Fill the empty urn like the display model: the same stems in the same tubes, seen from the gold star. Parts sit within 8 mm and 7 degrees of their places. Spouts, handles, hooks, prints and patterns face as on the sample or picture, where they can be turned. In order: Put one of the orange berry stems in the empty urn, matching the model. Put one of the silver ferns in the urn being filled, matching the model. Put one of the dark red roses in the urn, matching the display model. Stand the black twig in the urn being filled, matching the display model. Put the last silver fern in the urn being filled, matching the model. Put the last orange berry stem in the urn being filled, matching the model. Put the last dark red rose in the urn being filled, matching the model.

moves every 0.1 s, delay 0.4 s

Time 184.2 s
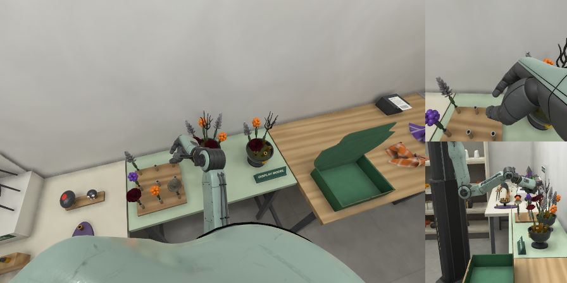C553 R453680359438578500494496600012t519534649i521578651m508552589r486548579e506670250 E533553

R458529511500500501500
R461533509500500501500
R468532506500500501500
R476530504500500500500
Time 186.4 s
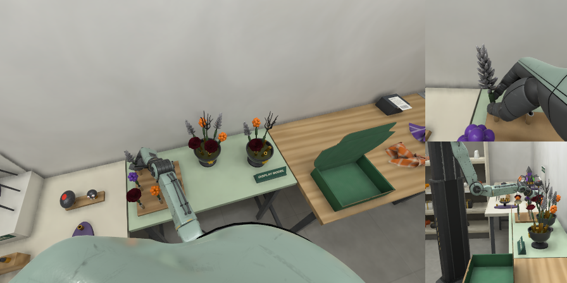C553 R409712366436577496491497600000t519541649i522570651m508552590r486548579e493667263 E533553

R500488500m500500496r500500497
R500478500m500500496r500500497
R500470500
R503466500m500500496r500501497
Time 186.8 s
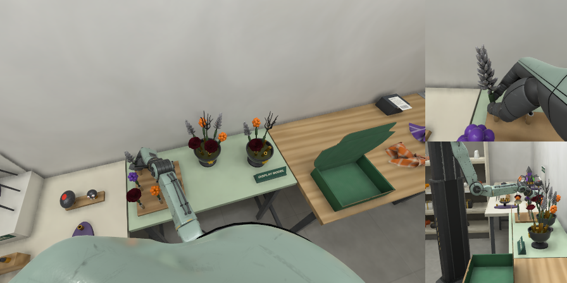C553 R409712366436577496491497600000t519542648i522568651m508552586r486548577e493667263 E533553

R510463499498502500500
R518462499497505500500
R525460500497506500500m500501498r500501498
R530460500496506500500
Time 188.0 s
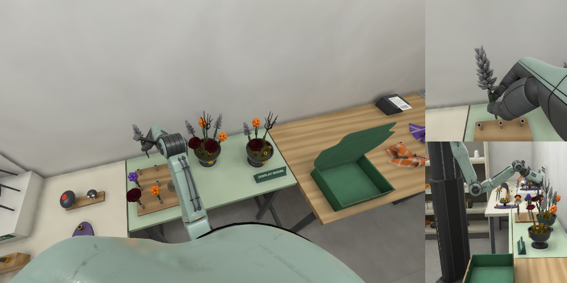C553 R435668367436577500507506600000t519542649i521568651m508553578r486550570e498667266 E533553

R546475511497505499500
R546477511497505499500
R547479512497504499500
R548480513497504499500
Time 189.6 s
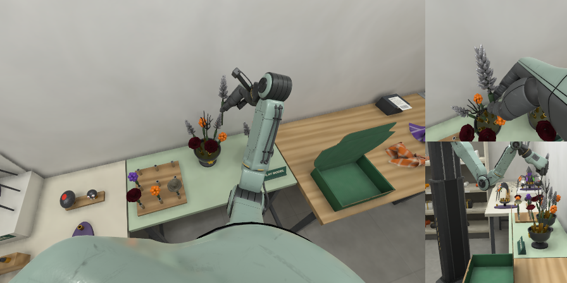C553 R515636388437577505533521592000t519542649i521568651m508553578r486550570e526649298 E533553

R547513519501505501500
R545518518501505501500
R543524517501505501500
R540530515501505501500
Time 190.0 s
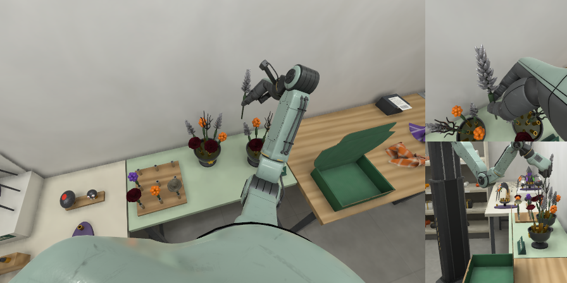C553 R536637397437577508539523589000t519542649i521568651m508553578r486550570e536643302 E533553

R535536511501506501500
R530541507500506501500
R523545502500505501500
R516546498500505501500
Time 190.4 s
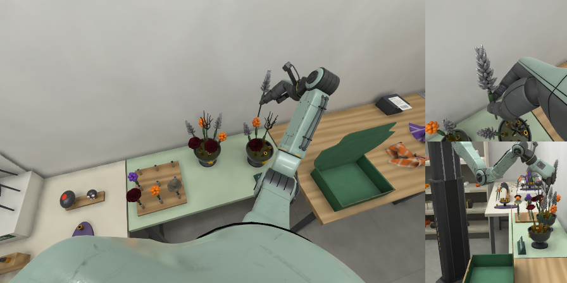C553 R559646406435575513545524586000t519542649i521568651m508553578r486550570e547636303 E533553

R509541496500504500500
R505534494500503500500
R502528493500503500500
R500526493
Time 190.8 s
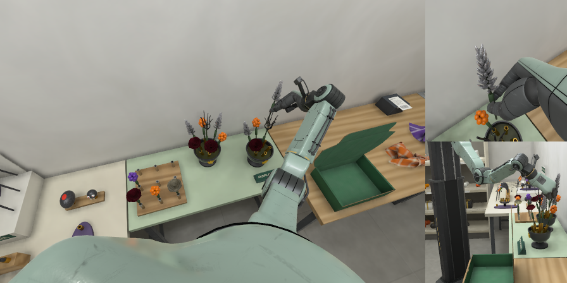C553 R570661408434573517549526583000t519542649i521568651m508553578r486550570e550636302 E533553

R500521494500502499500
R500517495
R500509497500501500500t502509498r500501499
hold
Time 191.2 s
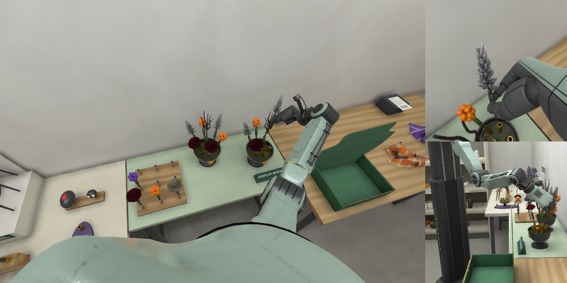C553 R573677406434572519553527581000t519542649i521568651m508553578r486550570e549641297 E533553

hold
R499502499501500499500
R498505498
R497507498501500499500
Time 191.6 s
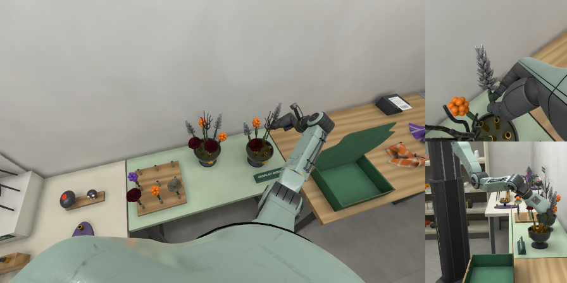C553 R573684404434573521554526580000t519542649i521568651m508553578r486550570e548643295 E533553

R498507499
R499505499
hold
hold
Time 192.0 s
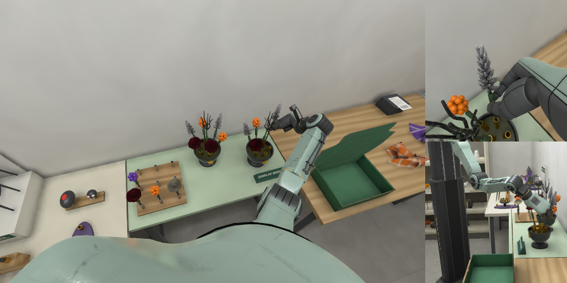C553 R573685403435573521555525580000t520542649i521568651m508553578r486551569e547644294 E533553

R499506498
R498512497
R497516496
R497515496
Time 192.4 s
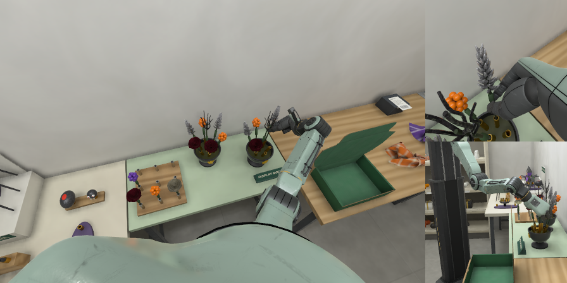C553 R573687403435573522555524580000t520542649i521568651m508553578r486551569e546645293 E533553

R498512497
R498508498t501506498i501493498
R499504499t500502499i500498499
R500501499t500499500i500501500
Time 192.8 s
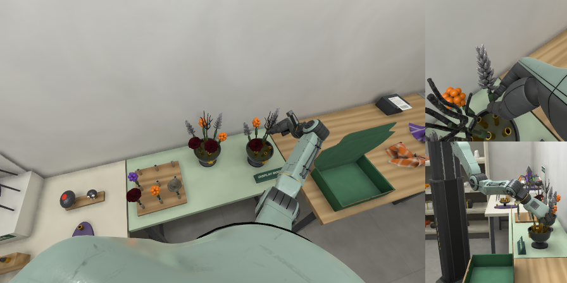C553 R572693402435573522555525580000t520542649i521568651m508553578r486551569e545647292 E533553

R501500499
R503499499t500499500i500501500
R508494497t500499500i500501500
R513488495t500497500i499503500
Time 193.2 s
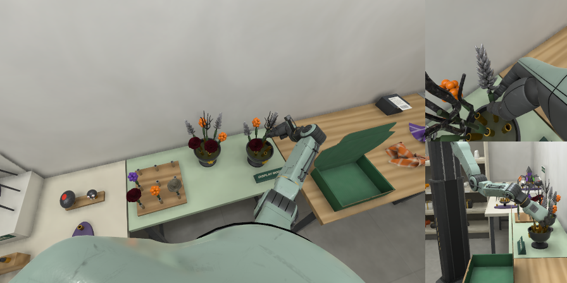C553 R571696401435573522555524580000t520542649i521569651m508553578r486551569e545648291 E533553

R517483492t500495499i499507499m500500502r500499503
R516481490500501500500t500493499i499508499m500498505r500499506
R507480485499503498500m500497506r500499506
R498479480498505497500t500498500m500498505r500499506
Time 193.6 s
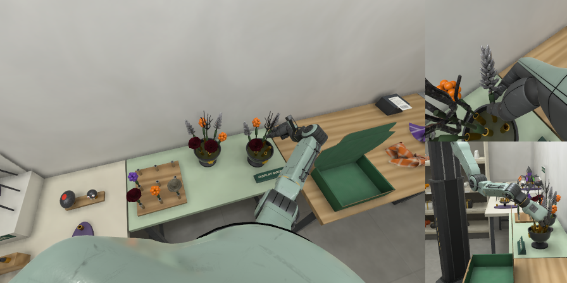C553 R573695400435573522555525580002t520540649i521570651m508553578r486551569e546647291 E533553

R489480477497506497500i500501500m500499504r500499505
R483481475497507497500r500499504
R479482473496507496500i500499500m500500503
R474483471496507496500
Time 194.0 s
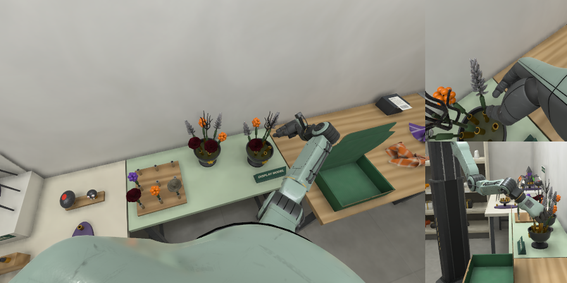C553 R578687396437574523557524578011t520534649i520577650m508552582r486550574e547648288 E533553

R469484469496507496500m500501502
R465486467495507496500
R461487467495507496500m500501502
R459490467496507496500m500501502
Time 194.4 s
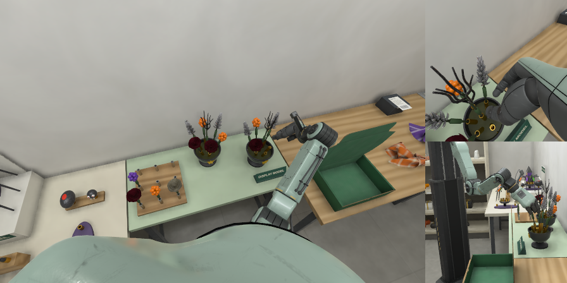C553 R573678385444579527567523571011t520534649i521579650m508550586r487549579e539657280 E533553

R458493468496506496500
R457495469496506496500
R456497469497505496500
R455499470498505496500
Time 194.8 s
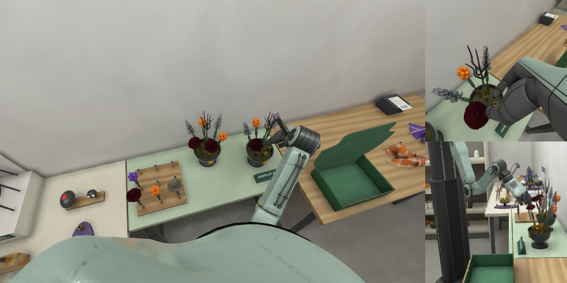C553 R557671369455585528578522559011t520534649i521578650m508551589r486549579e523665267 E533553

R455501471498505496500
R456503472498504497500
R457504474499504498500
R458506476499503498500
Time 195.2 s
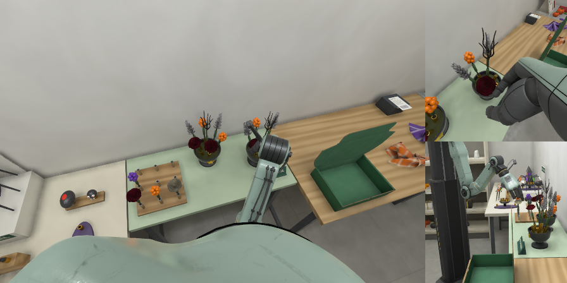C553 R539669355464589529584518551011t520534649i521578650m508552590r486549579e512670255 E533553

R460507478500502498500
R461508480500502498500
R462509481500502498500
R463510482501502498500
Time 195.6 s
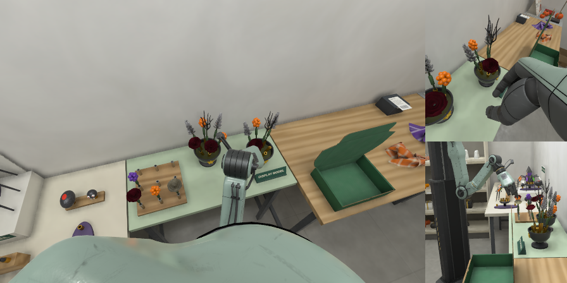C553 R520670344471591531589514544011t520534649i521578650m508552590r486549579e507671242 E533553

R464511483501502498500
R463512483501502499500
R462514484501501499500
R461516484501501499500
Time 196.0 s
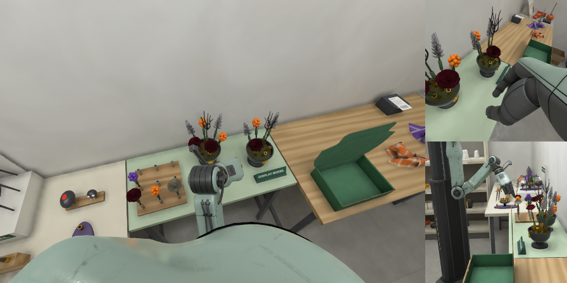C553 R504674335476592533591509540011t520534649i521578650m508552590r486549579e509671232 E533553

R460517484502501499500
R458520484502501499500
R456523485503501499500
R455525487503500499500
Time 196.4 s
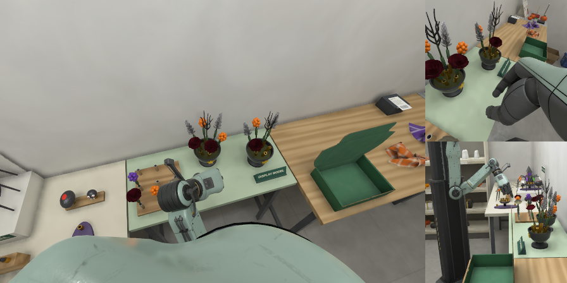C553 R488679328480591536593505537011t520534649i521578650m508552590r486549579e513671230 E533553

R455527489503500500500
R457530491503500500500
R458532494503500500500
R463533499503499500500
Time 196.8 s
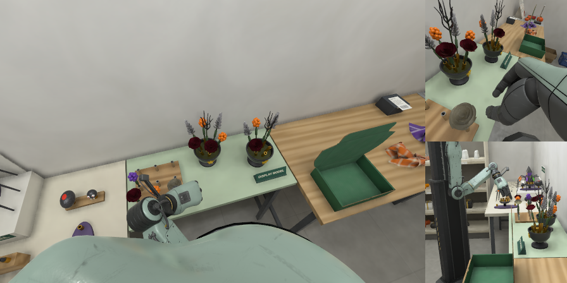C553 R470688321484590541594501535011t520534649i521578650m508552590r486549579e513671234 E533553

R469532505502499500500
R477525511501499501500
R485516516t500501500i500498500
R491510517t500502499i500497499
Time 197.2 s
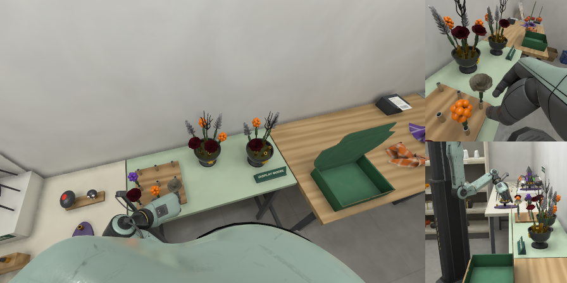C553 R454699318485588546594498534011t520534649i521578650m508552590r486549579e508671238 E533553

R494507516t500506499i501493499m500500498r500500498
R496504511t500502500i500499500m500501500r500500501
Rt500501500i500498500r500500501
Rt500499501i500503501
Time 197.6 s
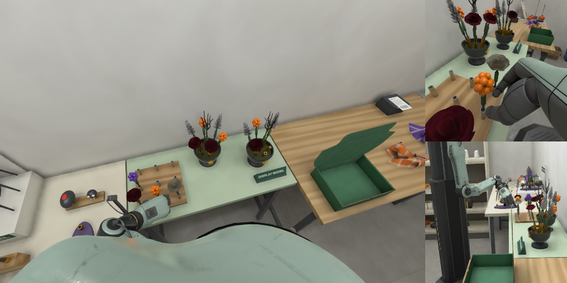C553 R443710323485586548594497535011t520534649i521577650m508552590r486549579e500671241 E533553

Ri500502500
Ri500499500
Rt500503500i500495500
Rt500506500
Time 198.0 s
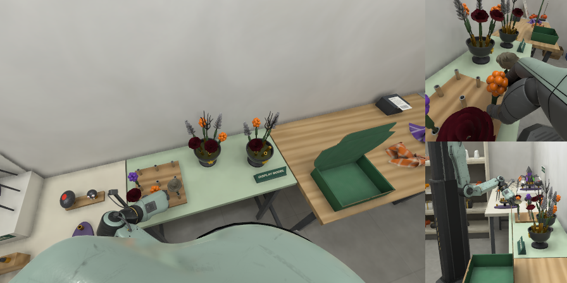C553 R441712327484587547594498535006t520538648i521574650m508553589r487549579e497670243 E533553

Ri501495500
Rt500505500i501494500
Rt500501499i501498499
Rt500505498i501494498m500499498r500500498
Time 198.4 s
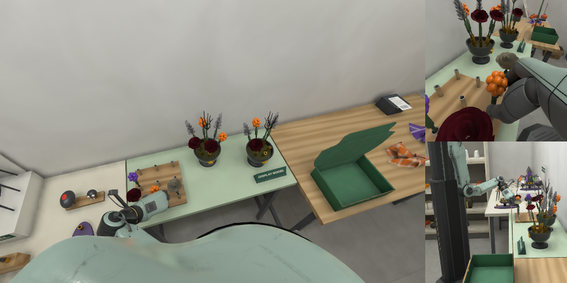C553 R441712327484587548594498535005t520538649i521572650m508553590r486549580e497671243 E533553

Rt501507497i501494497m500499496r500500496
R500499500
R500492500m500500496r500500496
R500482500m500500496r500500497
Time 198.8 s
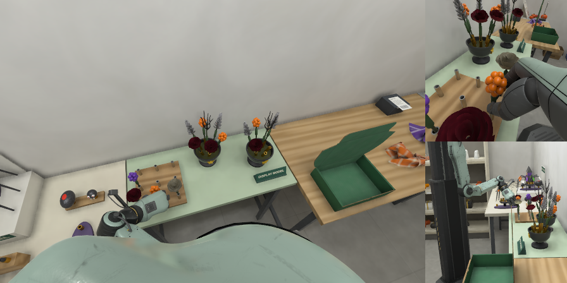C553 R441712327484587548594498535001t520541649i522569651m508553590r486549580e497671243 E533553

R500473500m500500496r500500497
R500468501t501506499m500500496r500501497
R501462504500500501500
R503458508500500503500m500500497r500501497
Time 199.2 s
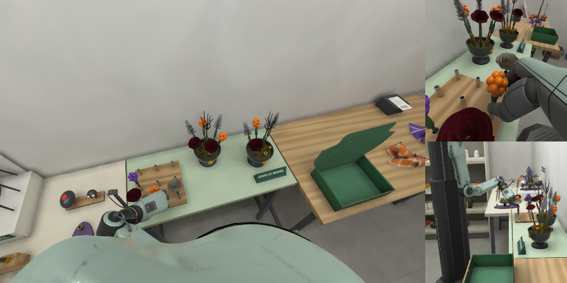C553 R441711327484587548594498535000t520542648i522569650m508552586r487549576e497671243 E533553

R511455511500499506500
R519455512501499508500m500501498r500501498
R530459510501499508500
R539465509500498508500
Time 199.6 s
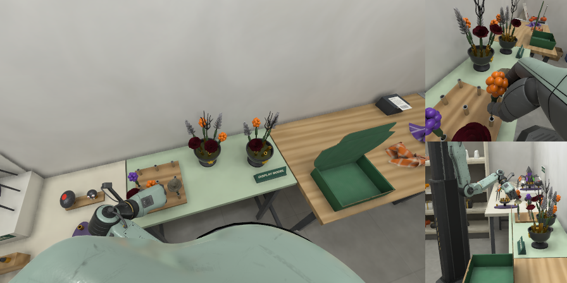C553 R441696328483587547594499535000t520542648i522569650m508552581r486550572e496670245 E533553

R545473508500498508500
R547481508500499507500
R547487507500499506500
R545492507500499505500
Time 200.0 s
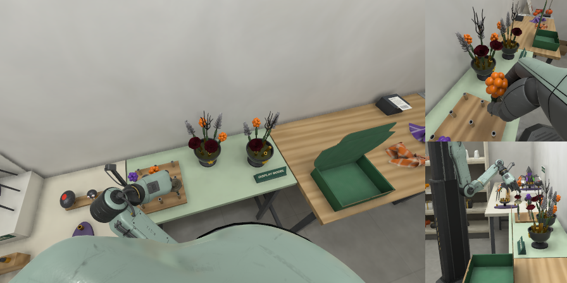C553 R451675333472584547592510538000t520542649i522569650m508553578r486551569e499671245 E533553

R543495508500500503500
R542497508500500502500
R541498508501500502500
R541500508501501502500
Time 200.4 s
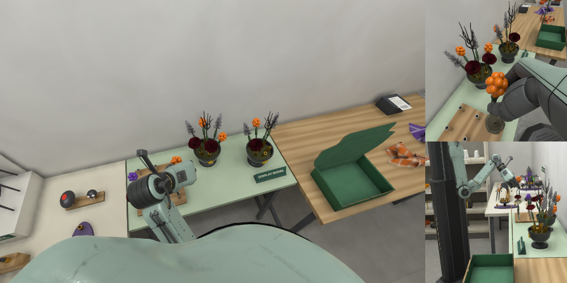C553 R469668336462581545590520540000t520542649i522569650m508553578r486551569e505671241 E533553

R541502509
R542503510500501501500
R543504511
R544505512
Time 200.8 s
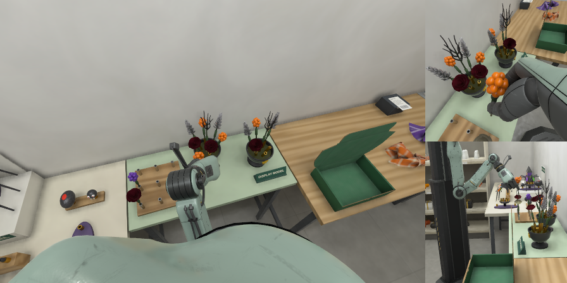C553 R487666339457579544588525541000t520542649i522569650m508553578r486551569e508671236 E533553

R546505513
R548506515
R549508517
R550509518501502499500
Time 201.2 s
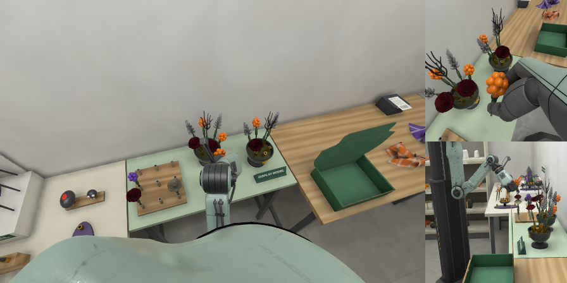C553 R508667344455578544587527541000t520542649i522569650m508553578r486551569e507671237 E533553

R549509519
R548510520501502498500
R547511521501502498500
R546511523501503498500
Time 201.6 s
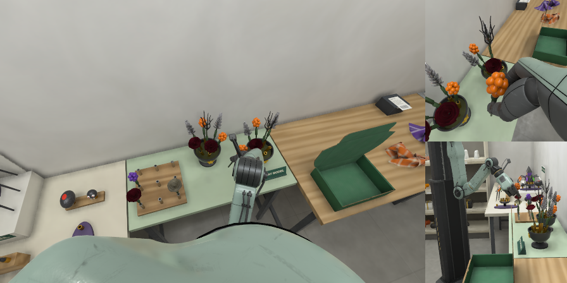C553 R527669350455578544587527541000t520542649i522569650m508553578r486551569e509671242 E533553

R545511525501503498500
R544512527501502498500
R541513530501502498500
R538514533501503498500
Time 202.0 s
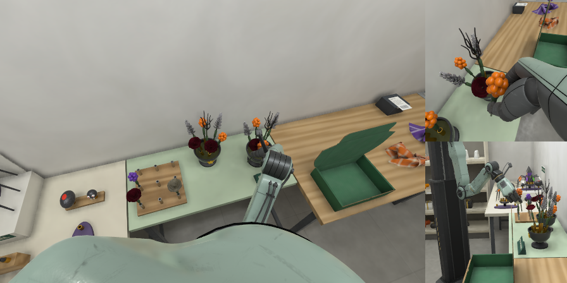C553 R551674360457577547588525539000t520542649i522569650m508553578r486551569e516669254 E533553

R531512533
R522510531501502499500
R513508526501502500500t502506498
R505506521
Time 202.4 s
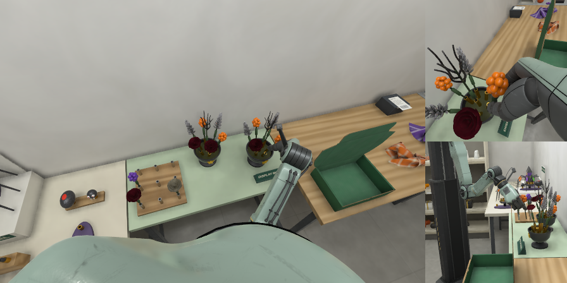C553 R568679370459578548590523538000t520542649i522569650m508553578r486551569e523667262 E533553

R500503513
R499501505500500500500
hold
hold
